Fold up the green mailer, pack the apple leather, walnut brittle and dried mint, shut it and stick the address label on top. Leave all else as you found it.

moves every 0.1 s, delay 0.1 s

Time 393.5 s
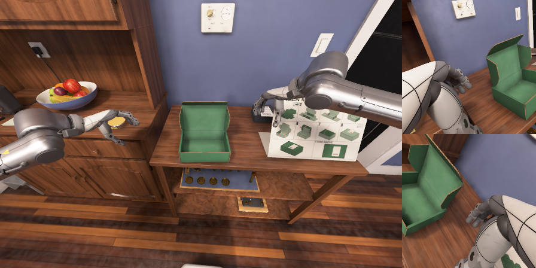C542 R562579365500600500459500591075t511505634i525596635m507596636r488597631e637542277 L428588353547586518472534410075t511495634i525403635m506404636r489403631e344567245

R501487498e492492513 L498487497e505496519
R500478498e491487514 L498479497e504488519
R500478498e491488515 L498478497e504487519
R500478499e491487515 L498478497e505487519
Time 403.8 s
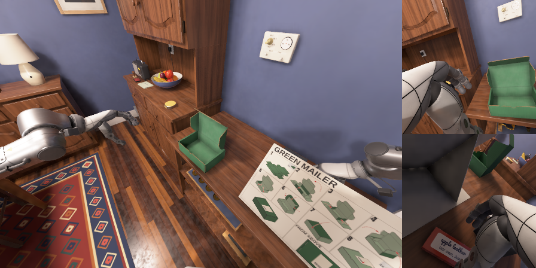C541 R625646329500600500416500554075t511505634i525596635m507596636r488597631e646536250 L425587356547586518472534410075t511495634i525403635m506404636r489403631e341567249

R498530498e496529523
R498516498
hold
hold
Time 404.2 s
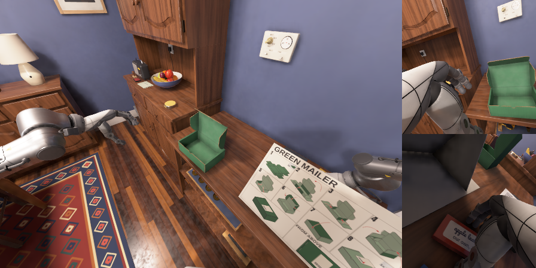C541 R625659328500600500416500554075t511505634i525596635m507596635r488597631e645543255 L425587356547586518472534410075t511495634i525403635m506404636r489403631e340567249

Ri500498500m500498500r500498500
R498500499500499500500t501503500i500495500m500495500r500495500
Rt501507500i500491500m500491500r500491500
Rt502509500i500490500m500489500r500490500
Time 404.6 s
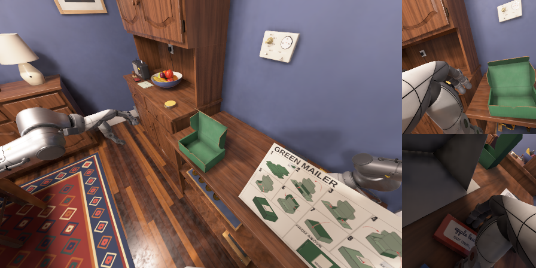C541 R625659328500600500416500554072t511505634i525594635m507594636r489595631e645543255 L425587356547586518472534410075t511495634i525403635m506404636r489403631e340567249

Rt502510500i500489500m500489500r500489500
Rt502510500i500490500m500489500r500489500
Rt502510500i500495500m500495500r500495500
Rt500501500i500499500m500499500r500495500
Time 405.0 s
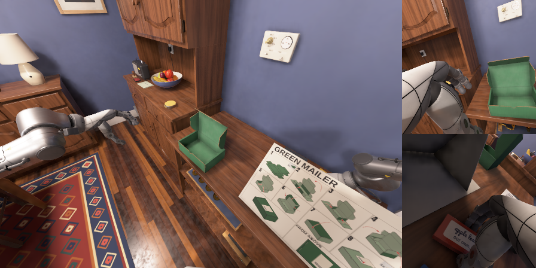C541 R625659328500600500415500553050t513516634i525581636m507582636r489582631e645543255 L425587356547586518472534410075t511495634i525403635m506404636r489403631e340567249

Rt500508499i499496499m500499499r500499500
Rt501515497i499492498m500497498r500498500
Rt501518497i499491498m500496498
Rt501519497i499490499m500493499r500497499
Rt501518497
Rt501518497i499489498
Rt501518497r500498500
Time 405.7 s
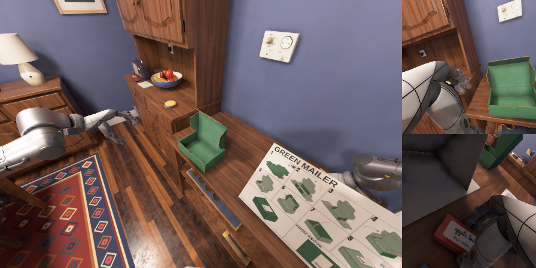C541 R625659328500600500415500553047t513517634i525580636m507580635r489580631e645543255 L425587356547586518472534410075t511495634i525403635m506404636r489403631e340567249

R498498499t501518497
R498490500t501518497i499490498
R497479501t501518497r500497499
R496465502t501519497
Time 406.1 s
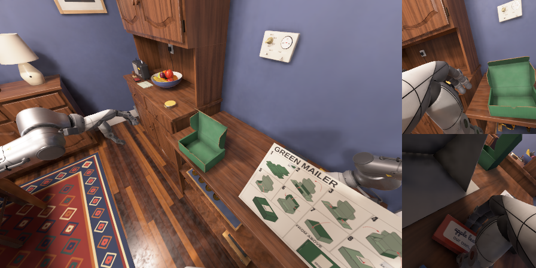C541 R625656328500600500415500553047t513516634i525579635m507580636r488580632e645542254 L425587356547586518472534410075t511495634i525403635m506404636r489403631e340567249

R495454503t501519497e499483497
R494447504500502500500t501519497r500498500e499481495
R493445505500504500500t501519497e498480494
R490447508500509500500t501519497
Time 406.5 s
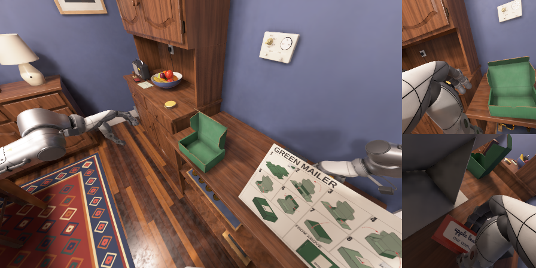C541 R623638330500600501416500555047t513516634i525579635m507580636r488580631e645533249 L425588356547586518472534410075t511495634i525403635m506404636r489403631e340567249

R486448513500514500500t501519497
R480452517499517500500t501519497
R475457522499517500500t501519497i500491498
R469462527500517500500t501519497
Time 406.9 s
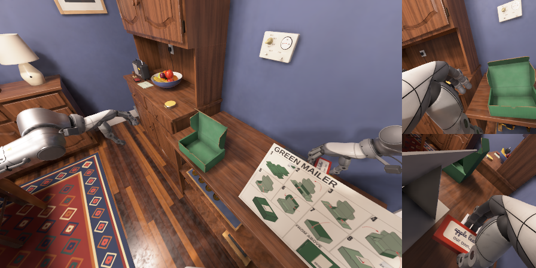C541 R618617336500600500429500570047t513516634i525579635m507580636r488580631e645524242 L425587356547586518472534410075t511495634i525403635m506404636r489403631e340567249

R465468530500518500500t501519497
R463473532500518500500t501519497
R462476534501517500500t501519497
R461479534501517500500t501519497
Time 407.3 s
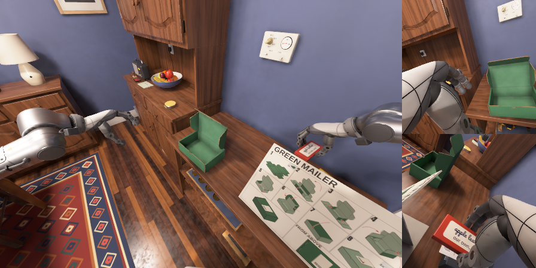C541 R605604350500600499448501586047t513516634i525579635m507580636r488580632e643522247 L425587356547586518472534410075t511495634i525403635m506404636r489403631e341567249

R461480534501518500500t501519497r500497499
R461479535501518500500t501519497e484500548
R461479535501517500500t501519497e481499549
R460480533500517500500t501519497r500498500e478499549
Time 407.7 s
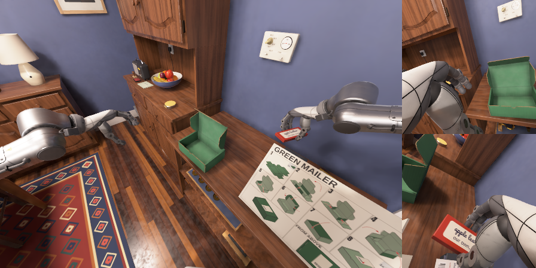C541 R590595365500600500471500596047t513516634i525579635m507580636r488580631e639521261 L425587356547586518472534410075t511495634i525403635m506404636r489403631e340567249

R457481531500517500500t501519497e474500550
R453482526500517500500t501519497
R449485519500517500500t501519497
R446491509500518499500t501519497r500497499
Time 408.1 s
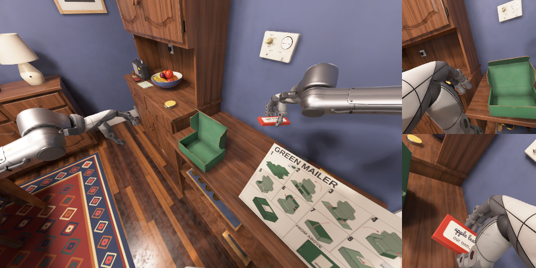C541 R575587376500600500492500600047t513516634i525579635m507580636r488580632e630519279 L425587356547586518472534410075t511495634i525403635m506404636r489403631e341567249

R444496499501518499500t501519497e466501541
R444501488501517500500t501519497e467501536
R446505480500517500500t501519497e468502532
R449508474500517500500t501519497e467505531
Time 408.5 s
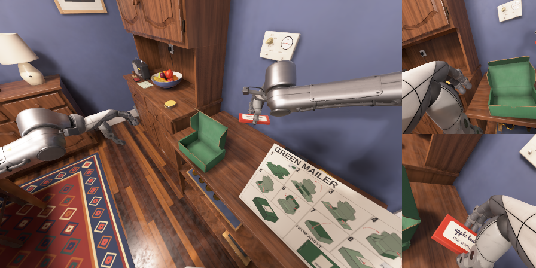C541 R551585376500600501521499598047t513516634i525579635m507580636r489580631e617517294 L425587356547586518472534410075t511495634i525403635m506404636r489403631e341567249

R450511471499517500500t501519497e465505530
R451512470499517500500t501519497e461504529
R451513470499517499500t501519497
R451515473499517499500t501519497
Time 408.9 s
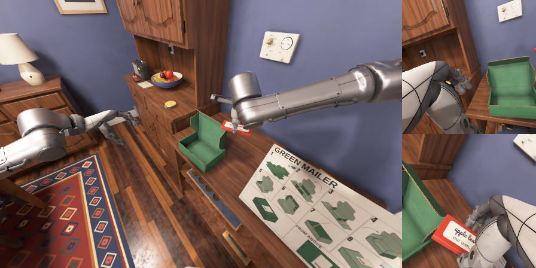C541 R531590365500600501544499590047t513516634i525579635m507580636r489580631e601516307 L425588356547586518472534410075t511495634i525403635m506404636r489403631e341567249

R450517477499517500500t500519497
R450522485499517500500t500519497e446518525
R451527492499517500500t500519497e446521522
R454531503499514500500t501519497
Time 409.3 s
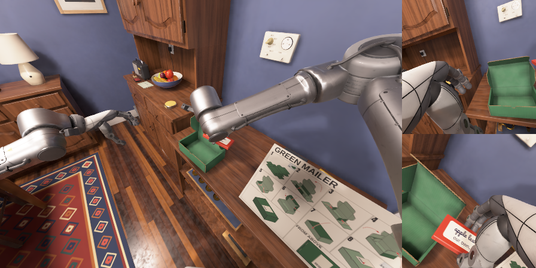C541 R512597358500600500565500576047t513516634i525579635m507580636r489580631e579519318 L425588356547586518472534410075t511495634i525403635m506404636r489403631e341567249

R458534512500511500500t501519497
R464536519500506500500t500519497
R468537525t500519497
R471537529t500519497
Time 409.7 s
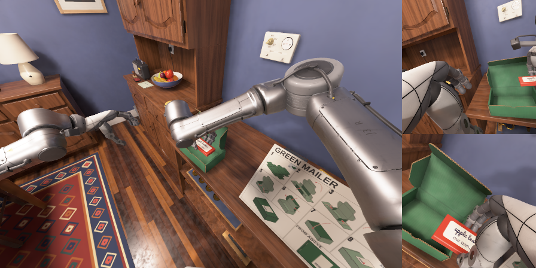C541 R495612364501600499575500566047t513516634i525579635m507580636r489580631e557530324 L426588356547586518472534410075t511495634i525403635m506404636r489403631e342567249

R475538531t501519497e471535502
R485537535t500519497e477533500 Le504509515
R497533538t500519497
R509528539t500519497
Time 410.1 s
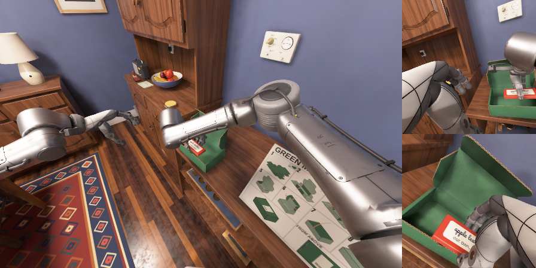C541 R487627377501600498575501566047t513516634i525579635m507580636r489580631e543543325 L426588356547586518472534410075t511495634i525403635m506404636r489403631e342567249

R516523534t500519497
R513513521t500519497m499494498
Rt500519497
Rt500519497
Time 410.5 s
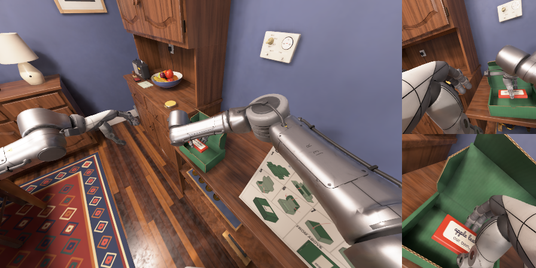C541 R491635389500600499575501567047t513516634i525579635m507580635r488580631e540551324 L426588356547586518472534410075t511495634i525403635m506404636r489403631e341567249

R500500499t500519497i499491499m500495499
Rt500519497
R501503500t500519497
R505512504t500519497
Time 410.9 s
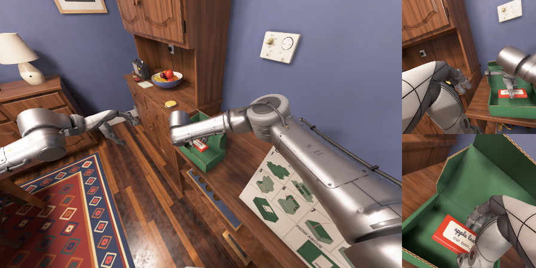C541 R492635389500600500574500567047t513516634i525580636m507580635r488580631e541552325 L426588356547586518472534410075t511495634i525403635m506404636r489403631e341567249

R509524508t500519497
R507533506t500519497e494529497
R504536502t500519497e491531496
R500535499501500500500t500519497e490531494
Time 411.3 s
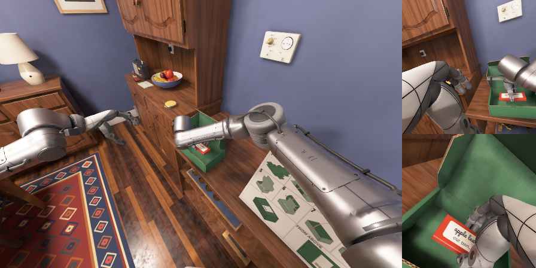C541 R494645392500600499574501567047t513516634i525580636m507580635r488580631e540557324 L426588356547586518472534410075t511495634i525403635m506404636r489403631e341567249

R500531498t500519497e490530494
R499525497t500519497e491526494
R499517498t500514498i499493499m500496499r500498500e492521495
R499509498t500505500i500498500m500499500r500499500
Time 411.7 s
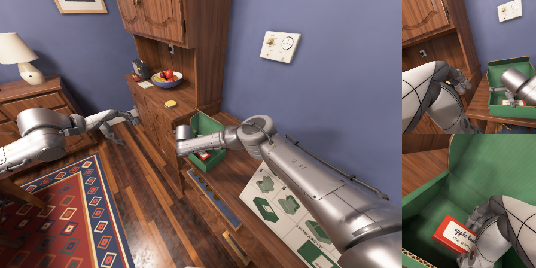C541 R495657392500600500574500567047t513516634i525580636m507580635r488580631e537566322 L426587356547586518472534410075t511495634i525403635m506404636r489403631e341567249

R500503498t500499500i500501500m500501500r500501500
hold
Ri500501500m500501500r500501500
Rt500499500i500501500m500501500r500501500
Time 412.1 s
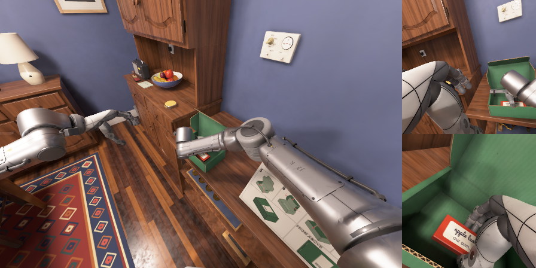C541 R495658392500600500574500567050t513514634i525581636m507581636r488581631e537568322 L426587356547586518472534410075t511495634i525403635m506404636r489403631e341567249

Rt500498500i500503500m500503500r500503500
Rt499494500i500508500m500508500r500508500
Rt499492500i500511500m500511500r500511500
Rt499493500i500510500m500510500r500511500
Rt500497500
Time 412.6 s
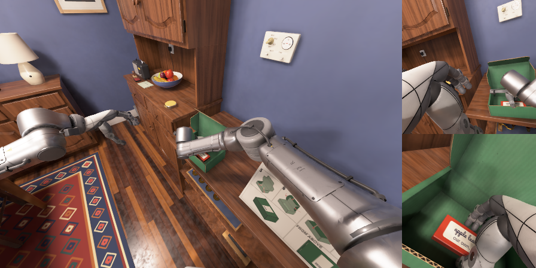C541 R495658393500600500574500567063t512509634i525589636m507589636r488589631e537568322 L426587356547586518472534410075t511495634i525403635m506404636r489403631e341567249

Rt500501500
Rt500501500
hold
hold
R498477497
